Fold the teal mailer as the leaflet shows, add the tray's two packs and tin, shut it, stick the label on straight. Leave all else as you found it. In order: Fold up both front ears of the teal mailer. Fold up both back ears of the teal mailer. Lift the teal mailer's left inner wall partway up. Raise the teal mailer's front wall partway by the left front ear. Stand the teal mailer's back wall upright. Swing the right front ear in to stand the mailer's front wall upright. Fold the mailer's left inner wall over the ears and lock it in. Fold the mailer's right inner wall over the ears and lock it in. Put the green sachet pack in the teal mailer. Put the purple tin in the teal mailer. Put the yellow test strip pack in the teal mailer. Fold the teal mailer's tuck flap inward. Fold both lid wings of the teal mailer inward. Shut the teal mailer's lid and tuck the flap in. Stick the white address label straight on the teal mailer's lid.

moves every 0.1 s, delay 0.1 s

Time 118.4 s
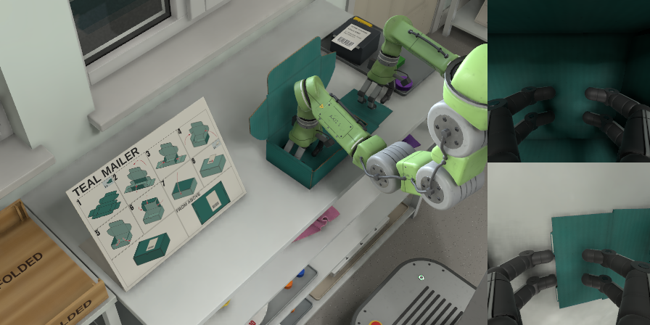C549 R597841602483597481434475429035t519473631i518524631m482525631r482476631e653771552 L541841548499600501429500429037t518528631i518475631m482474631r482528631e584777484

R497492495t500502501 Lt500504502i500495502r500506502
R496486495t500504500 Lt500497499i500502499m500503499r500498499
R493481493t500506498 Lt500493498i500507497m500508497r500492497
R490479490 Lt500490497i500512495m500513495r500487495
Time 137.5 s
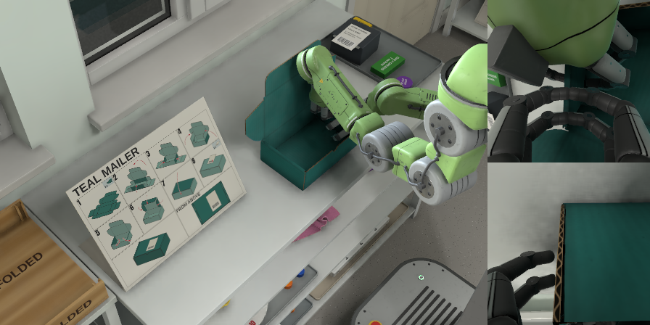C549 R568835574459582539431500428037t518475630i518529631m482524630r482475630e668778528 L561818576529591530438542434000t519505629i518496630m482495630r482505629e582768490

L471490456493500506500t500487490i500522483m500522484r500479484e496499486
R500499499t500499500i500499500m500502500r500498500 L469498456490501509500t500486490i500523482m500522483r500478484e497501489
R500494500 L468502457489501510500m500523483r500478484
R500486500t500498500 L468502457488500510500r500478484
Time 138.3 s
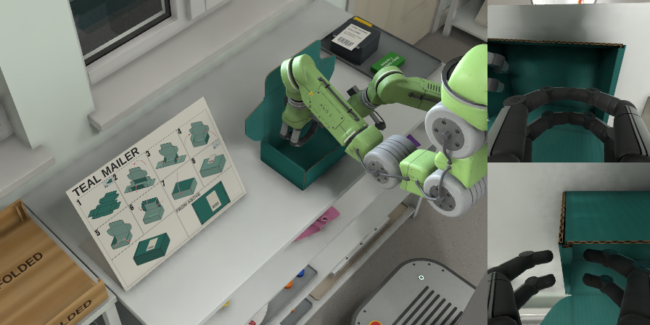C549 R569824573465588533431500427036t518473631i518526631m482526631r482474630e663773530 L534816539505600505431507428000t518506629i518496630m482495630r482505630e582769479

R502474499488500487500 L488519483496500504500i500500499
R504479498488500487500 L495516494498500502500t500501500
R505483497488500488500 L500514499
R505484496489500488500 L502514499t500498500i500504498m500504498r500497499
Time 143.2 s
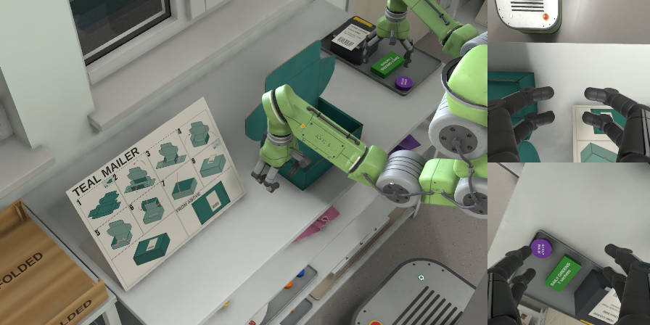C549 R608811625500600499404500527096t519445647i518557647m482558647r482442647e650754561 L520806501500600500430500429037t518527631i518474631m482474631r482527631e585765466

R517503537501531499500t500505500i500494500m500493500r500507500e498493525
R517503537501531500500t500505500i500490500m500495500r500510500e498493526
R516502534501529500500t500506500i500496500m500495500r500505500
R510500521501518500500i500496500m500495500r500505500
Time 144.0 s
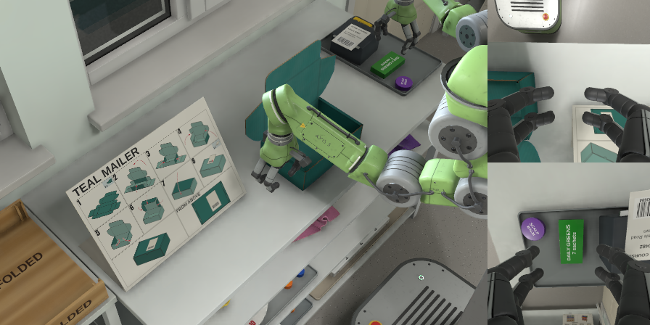C549 R616813643500600499430501571078t519452647i518547647m482547646r482453647e649750573 L520806501500600500430500429037t518527631i518474631m482474631r482527631e585765466

Rt500501500i500499500m500499500r500501500
R500510500i500499500m500498500r500502500
R499528501t500501500m500502500r500498500
R499539501t500500499i500499500m500499500r500501500
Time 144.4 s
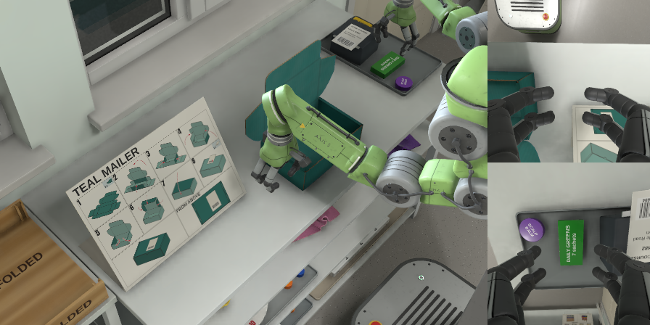C549 R615818643500600500430501571073t519454647i518544647m482543647r482457647e649753574 L520807501500600500430500429037t518527631i518474631m482474631r482527631e585765466

R500539500t500504500i500493500m500493500r500507500
R500533500t500502500i500499500m500499500r500500499
R500526499m500501500r500498500
R501518499t500504500i500496500m500496500r500504500
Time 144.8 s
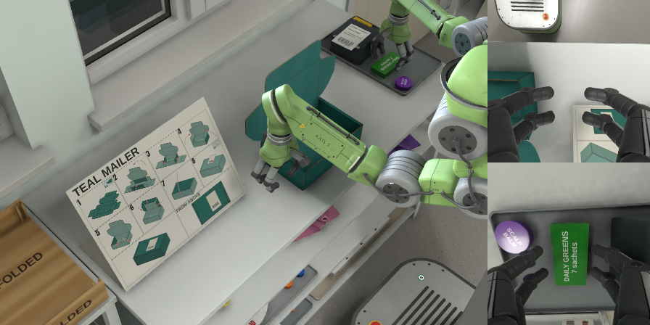C549 R615834643501600499430501571068t519457647i518541647m482541647r482459646e649758575 L520807501500600500430500429037t518527631i518474631m482474631r482527631e585765466

R500510499t500505500r500505500
R500504499t500505500r500505500
Rt500505500i500495500m500495500r500505500
R501500499t500505500i500495499m500495500r500505500
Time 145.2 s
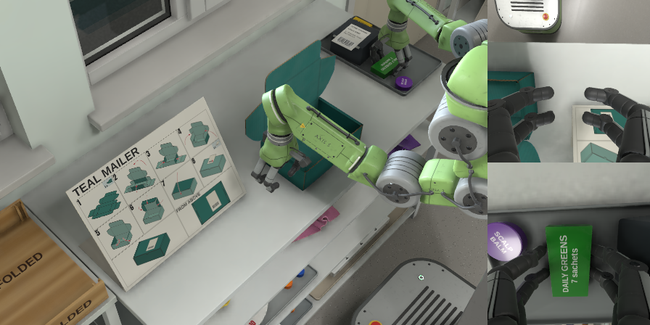C549 R615837643500600500430500571057t519463647i518536647m482536647r482464646e648759575 L520807501500600500430500429037t518527631i518474631m482474631r482527631e585765466

Rt500505500i500494499m500495500r500505500
Rt500505500i500499500m500500499r500499500
Rt500503499i500495499m500495499r500505499
Rt500506498i500489498m500489498r500511498
Rt500509498i500484497m500484497r500515497
Ri500485497
hold
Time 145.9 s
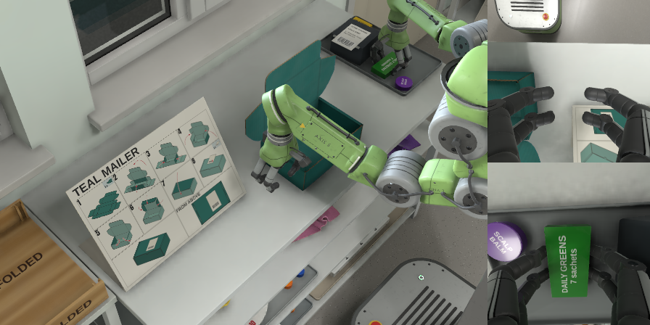C549 R615837643500600500430500571050t519466646i518533646m482533646r482466646e648759575 L520807501500600500430500429037t518527631i518474631m482474631r482527631e585765466

Ri500487497m500487497
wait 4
R499499500
hold
hold
hold
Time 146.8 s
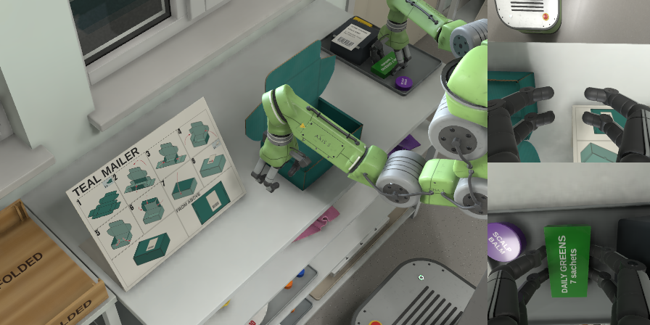C549 R615837643500600500430500571050t519466646i518533646m482533646r482466646e648759575 L520807501500600500430500429037t518527631i518474631m482474631r482527631e585765466

R501481498
R502463498
R501451498
R500448495500497500500
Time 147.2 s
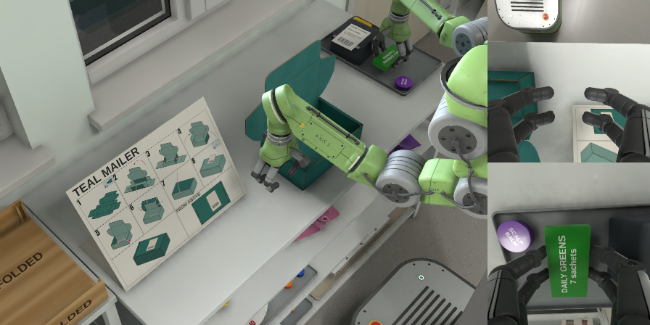C549 R615824643500600500430500571050t519466646i518533646m482533646r482466646e649755573 L520807501500600500430500429037t518527631i518474631m482474631r482527631e585765466

R494452484500488500500
R488463472499478500500
R484478463499470499500
R482491458499465499500
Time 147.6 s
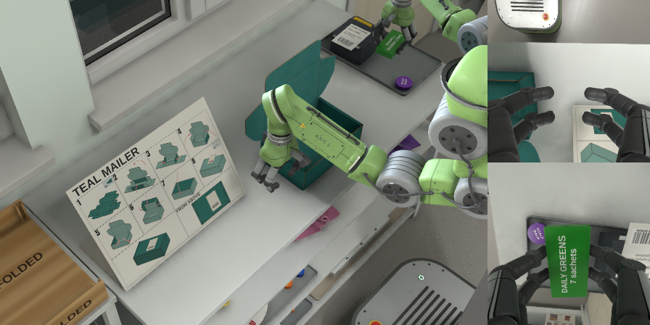C549 R611808633500600501412500548050t519466646i518533646m482533646r482466646e649751565 L520807501500600500430500429037t518527631i518474631m482474631r482527631e585765466

R481497456499464500500
R481498456499464500500
R481499456499463500500
R481499455499463500500e500513479 Le499499500
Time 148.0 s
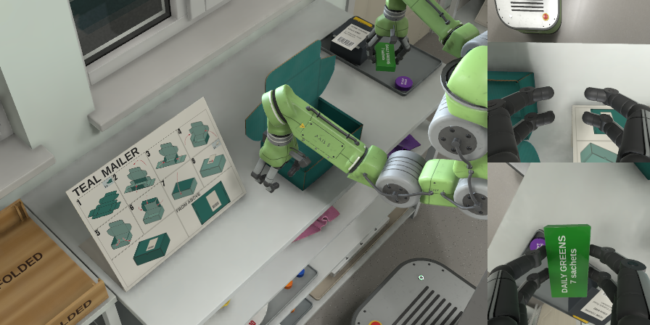C549 R602807614500600501400500495050t519466646i518533646m482533646r482466646e650754554 L520807501500600500430500429037t518527631i518474631m482474631r482527631e585765466

R481499455499464500500
R481499456499463500500
R481498456499463500500
R483499458499466500500
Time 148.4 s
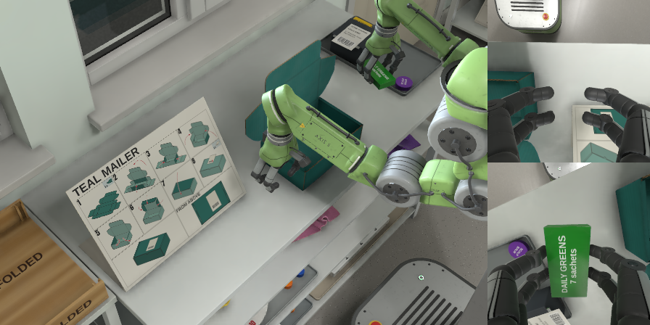C549 R593807595500600500417500444050t519466646i518533646m482533646r482466646e651758545 L520807501500600500430500429037t518527631i518474631m482474631r482527631e585765466

R490499474500479500500
R497499491
R501499499499499500500
R501499501
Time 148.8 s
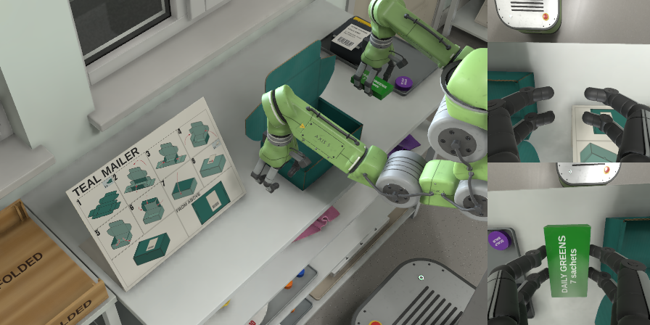C549 R591807588500600500429501429050t519466646i518533646m482533646r482466646e651759543 L520807501500600500430500429037t518527631i518474631m482474631r482527631e585765466

hold
R498500497
R480500482
R460500467
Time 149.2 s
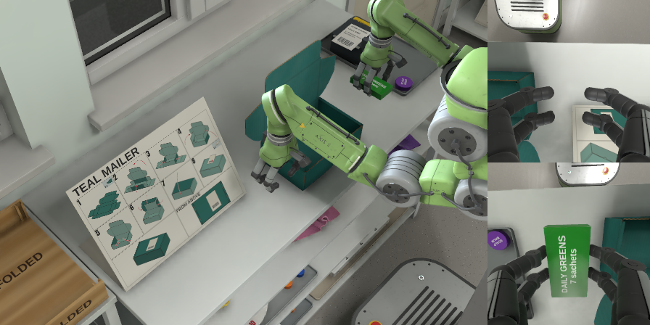C549 R587807586500600500429500429050t519466646i518533646m482533646r482466646e649758543 L520806501500600500430500429037t518527631i518474631m482474631r482527631e585765466

R450500460
R449501459
R449500459
R450500460
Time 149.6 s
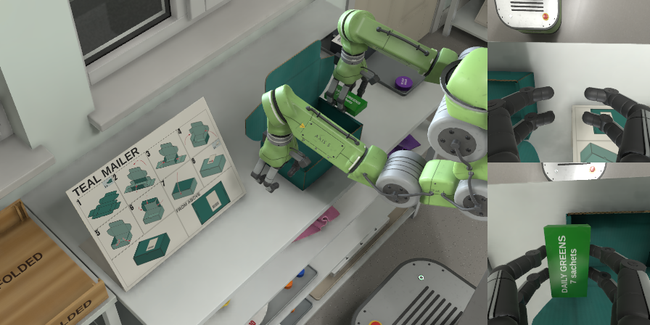C549 R565808569501600500429501429050t519466646i518533646m482533646r482466646e636755541 L520807501500600500430500429037t518527631i518474631m482474631r482527631e585765466

R450500459
R451501460
R454506463
R461515468
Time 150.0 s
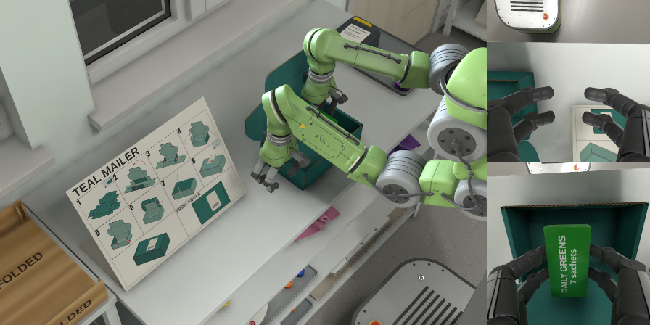C549 R543809552502600500429501429050t519466646i518533646m482533646r482466646e618750537 L520807501500600500430500429037t518527631i518474631m482474631r482527631e585765466

R477531481
R494544494
R502547500
R502544501
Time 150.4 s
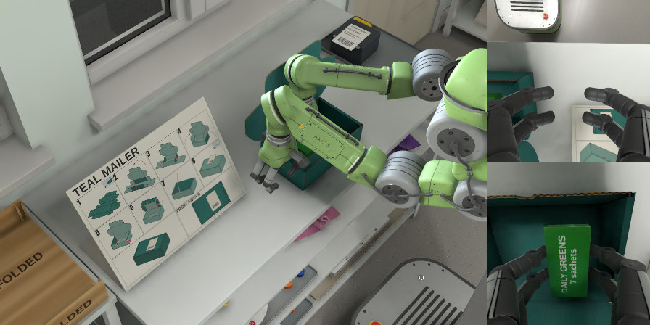C549 R537826546502600500429501429050t519466646i518533646m482533646r482466646e612754535 L520807501500600500430500429037t518527631i518474631m482474631r482527631e585765466

R502534501
R502523501t500507499i500490499m500490499r500511498
R501511501t500502500i500497500m500497500r500504500
Rt500499500i500501500m500501500r500499500
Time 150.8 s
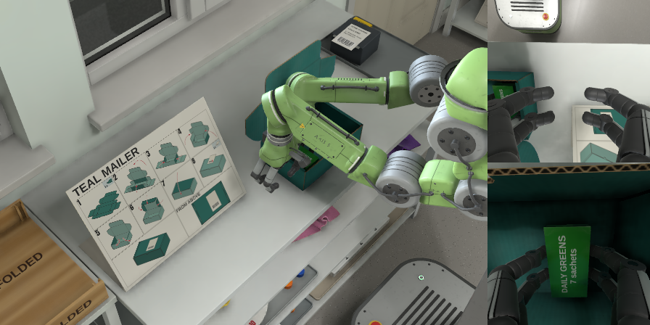C549 R537837546501600500429500429051t519466646i518533647m482533646r482466646e611758536 L520807501500600500430500429037t518527631i518474631m482474631r482527631e585765466

Rt500499500i500501500m500501500r500499500
Rt500498500i500501500m500501500r500498500
Rt500498500i500502500m500502500r500498500
Rt500495500i500506500m500506500r500495500
Rt500495500i500508500m500506500r500495500
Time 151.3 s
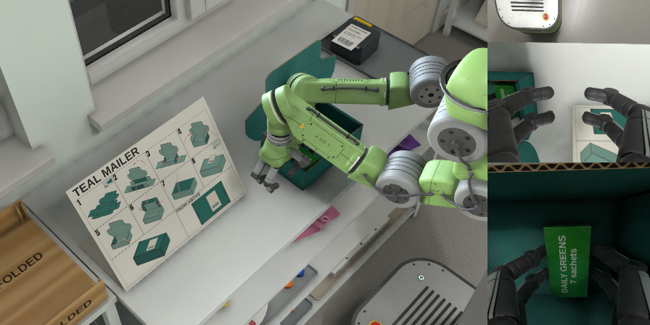C549 R537837547500600500429500429056t519463647i518536647m482536646r482463646e612758536 L520807501500600500430500429037t518527631i518474631m482474631r482527631e585765466

Ri500508500
Ri500506500m500503500
Ri500504500
hold
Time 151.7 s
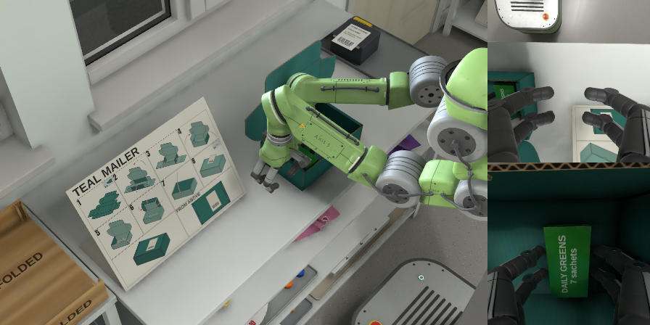C549 R537837547500600500429500429068t519459647i518544647m482541646r482459646e612758536 L520807501500600500430500429037t518527631i518474631m482474631r482527631e585765466

hold
hold
R501497500i500499500
R501484500
R501468500i500498500
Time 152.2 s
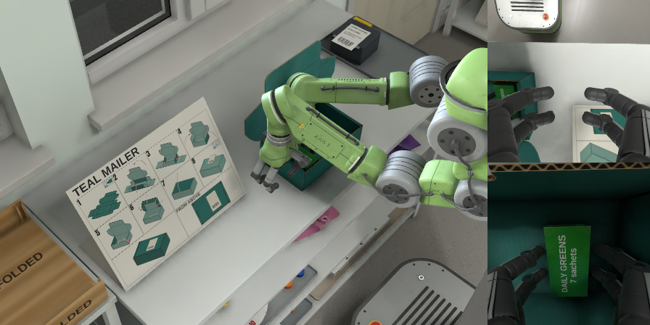C549 R537835547500600500429500429069t519459647i518544647m482542646r482459646e612757536 L520807501500600500430500429037t518527631i518474631m482474631r482527631e585765466

R501455500i500498500
R503450501i500498500
R509451506
R518458514
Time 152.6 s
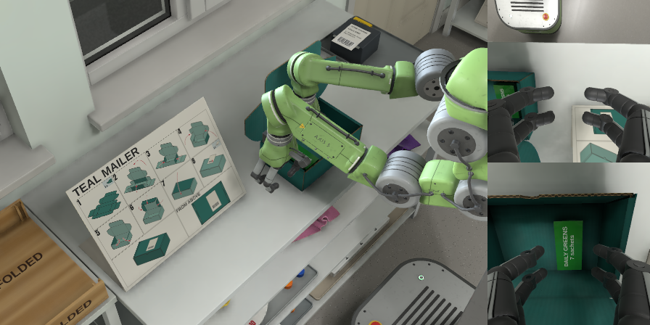C549 R538814548500600500429500429067t519459647i518542647m482542646r482459646e615751536 L520807501501600500430500429037t518527631i518474631m482474631r482527631e585765466

R533475526
R546490536
R553497540
R554499542
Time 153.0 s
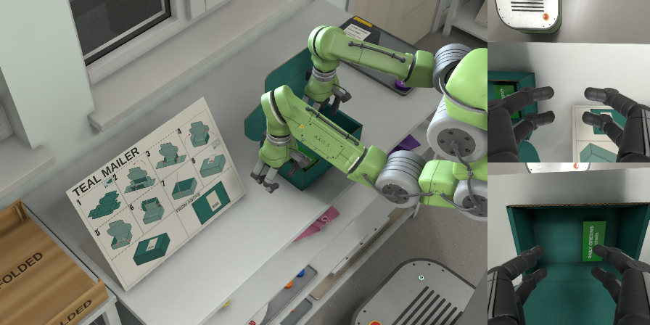C549 R556808561499600500429500429067t519459647i518542647m482542646r482459646e630752539 L520807501501600500430500429037t518527631i518474631m482474631r482527631e585765466

R554500541
R553500541m500499500
R552500541
R552501543r500501500
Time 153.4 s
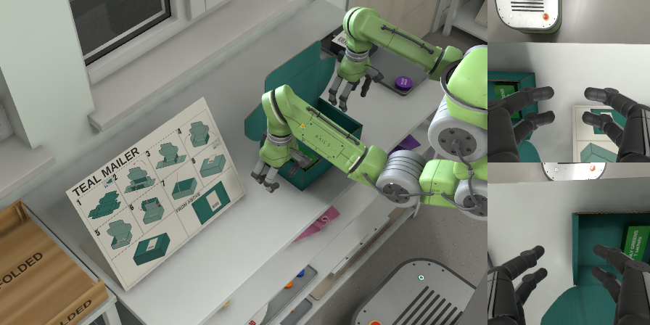C549 R578807579499600500429499429067t519459647i518542647m482541646r482459646e645755542 L520807501501600500430500429037t518527631i518474631m482474631r482527631e585765466

R551502543500499499500t500504500i500494500m500494500r500506500
R551503544500498499500t500502500i500498500m500498500r500502500
R550504545501498499500t500503500i500496500m500496500r500504500
R549505546501498499500t500501500i500499500m500499500r500501500
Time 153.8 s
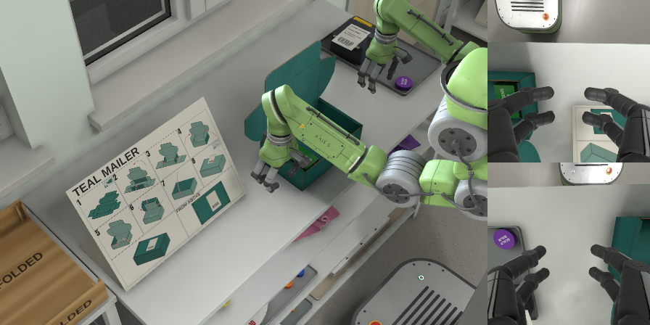C549 R600809598500600499431499428061t519461647i518539647m482538646r482462646e654757545 L520807501500600500430500429037t518527631i518474631m482474631r482527631e585765466

R548506546501497499500t500504499i500494499m500494499r500506499
R547507547501497499500t500502500i500498500m500499500r500501500
R546506547501497500500t500503500i500495500m500495500r500505500
R544506543501497500500t500500501i500501501m500501501r500498501
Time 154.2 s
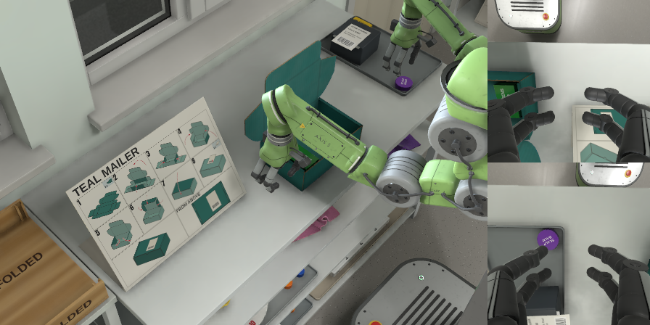C549 R620811618500600499434499424054t519464646i518535646m482535646r482466646e658759552 L520807501500600500430500429037t518527631i518474631m482474631r482527631e585765466

R528504527i500501500
R510501509i500502500
Rr500499500
hold
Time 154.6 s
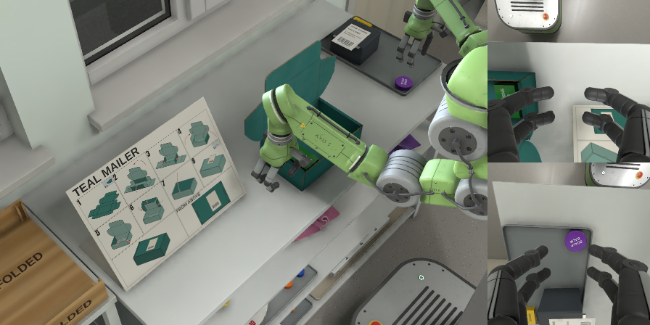C549 R627812626500600500436500423055t519464647i518536647m482535647r482464647e659760556 L520807501500600500430500429037t518527631i518474631m482474631r482527631e585765466

hold
R501500500
R500510498e500499499
R497527494
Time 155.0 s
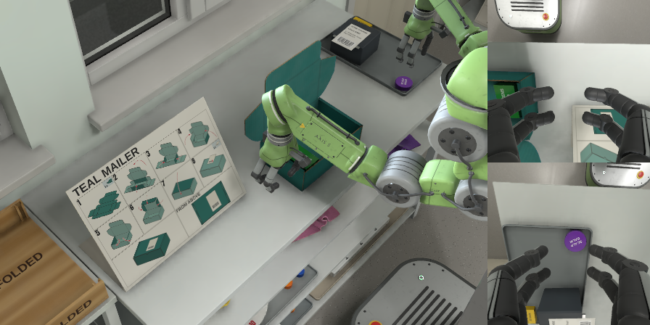C549 R627814625500600500435500424056t519464647i518536647m482535647r482464647e659760555 L520807501500600500430500429037t518527631i518474631m482474631r482527631e585765466

R495538491
R494539491
R496533494
R499526497
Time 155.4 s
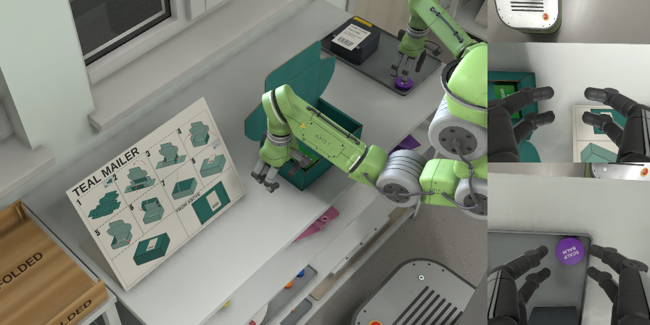C549 R624830622500600500435500424056t519464647i518536647m482535647r482464647e659766553 L520807501500600500430500429037t518527631i518474631m482474631r482527631e585764466

R501516501
R504507503500500500500
R505501504
R505500504
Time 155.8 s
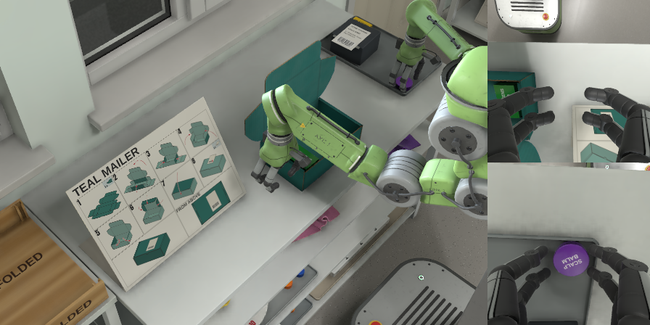C549 R625835623500600500436500424056t519464647i518536647m482535647r482464647e659768554 L520807501500600500430500429037t518527631i518474631m482474631r482527631e585764466

R505500504
R505500505
R504502504t500506500i500495500m500495500r500505500
R502505501
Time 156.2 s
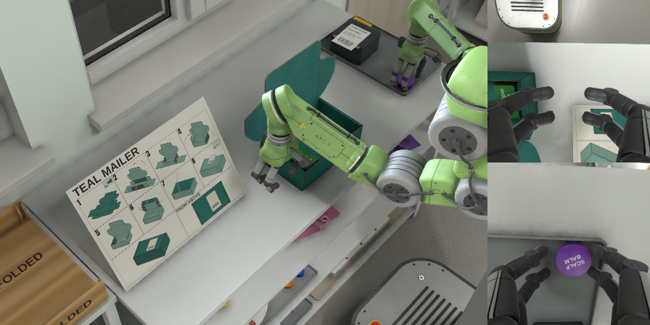C549 R627836625500600500436500423054t519465647i518535647m482535647r482465647e659768556 L520807501500600500430500429037t518527631i518474631m482474631r482527631e585764466

R501505500t500506500i500495500m500495500r500505500
Rt500506500i500495500m500494500r500506500
Rt500506500i500495500
Rt500506500i500495500r500506500
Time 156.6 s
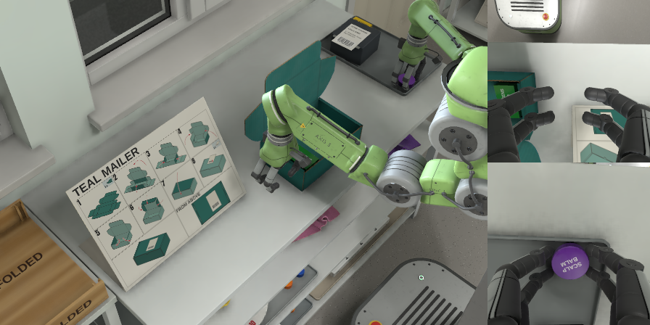C549 R627837625500600500436500423040t519473647i518529647m482532647r482471647e659768556 L520807501500600500430500429037t518527631i518474631m482474631r482527631e585764466

R501502500i500495500m500494500r500506500
Rt500500499i500500499r500506500
Rt500500499r500501499
Rm500493499r500500499
